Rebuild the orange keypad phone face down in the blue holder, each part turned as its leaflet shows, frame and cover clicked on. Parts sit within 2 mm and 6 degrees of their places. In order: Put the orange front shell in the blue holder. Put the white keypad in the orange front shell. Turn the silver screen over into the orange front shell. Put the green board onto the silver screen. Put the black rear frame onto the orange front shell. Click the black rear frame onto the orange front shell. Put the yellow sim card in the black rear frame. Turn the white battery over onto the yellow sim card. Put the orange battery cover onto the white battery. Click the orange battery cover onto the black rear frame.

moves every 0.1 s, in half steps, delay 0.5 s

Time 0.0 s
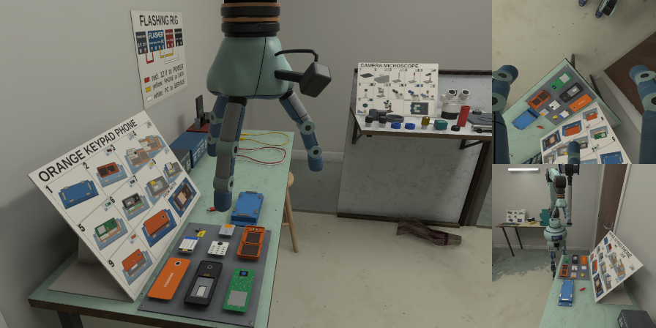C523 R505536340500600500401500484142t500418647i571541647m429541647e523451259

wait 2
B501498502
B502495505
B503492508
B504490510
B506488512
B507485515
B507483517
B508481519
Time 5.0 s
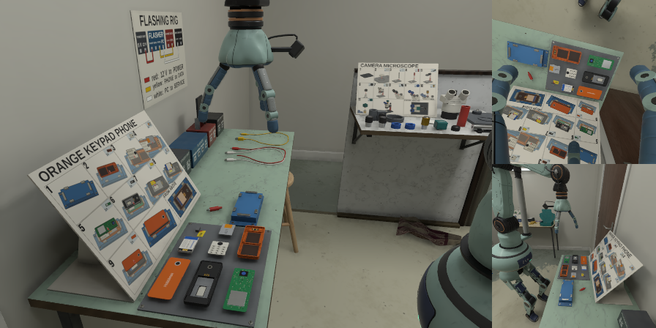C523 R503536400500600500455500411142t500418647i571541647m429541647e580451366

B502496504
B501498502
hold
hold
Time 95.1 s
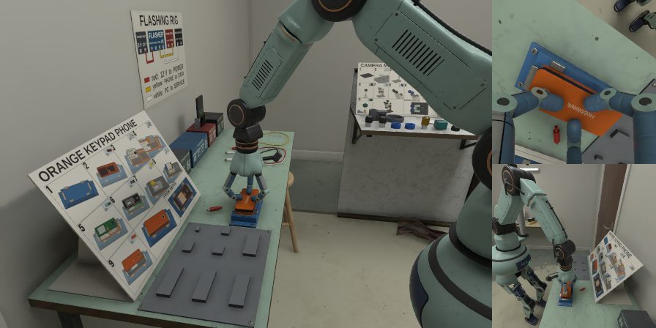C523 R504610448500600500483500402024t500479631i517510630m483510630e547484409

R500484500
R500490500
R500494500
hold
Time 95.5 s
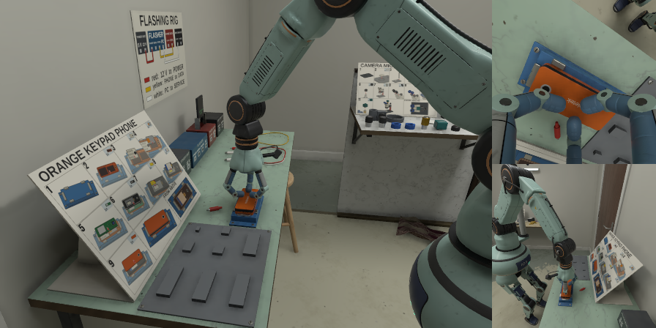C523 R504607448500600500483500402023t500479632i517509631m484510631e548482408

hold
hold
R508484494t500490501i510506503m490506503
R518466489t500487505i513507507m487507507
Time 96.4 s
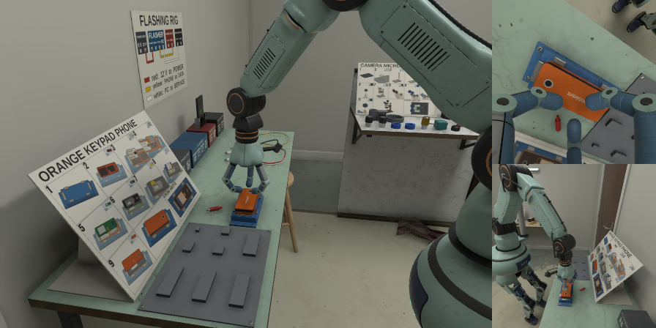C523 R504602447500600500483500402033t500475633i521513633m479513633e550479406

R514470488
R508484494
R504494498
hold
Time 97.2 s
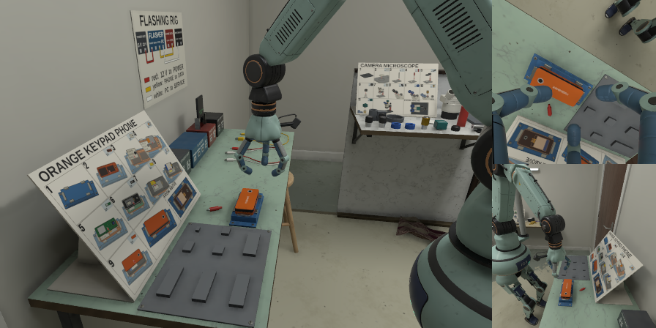C523 R514584441500600500482500402059t500462639i532519640m468518639e562464396

hold
hold
hold
hold
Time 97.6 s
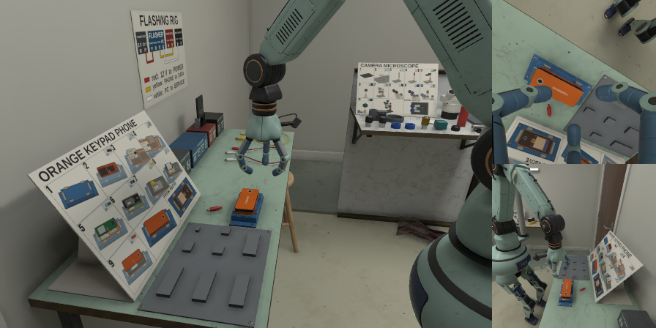C523 R514584441500600500483500402059t500462639i532519640m468518639e562464396

hold
hold
hold
hold
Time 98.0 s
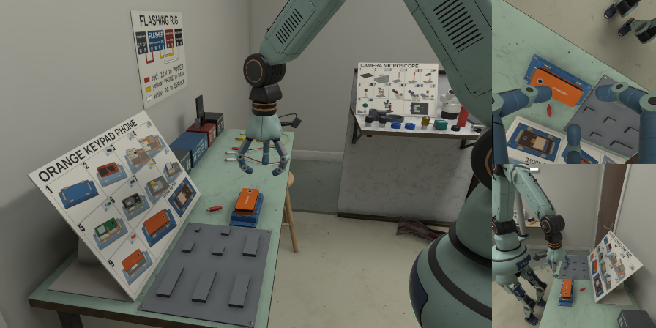C523 R514584441500600500483500402059t500462639i532519640m468518639e563464396

done
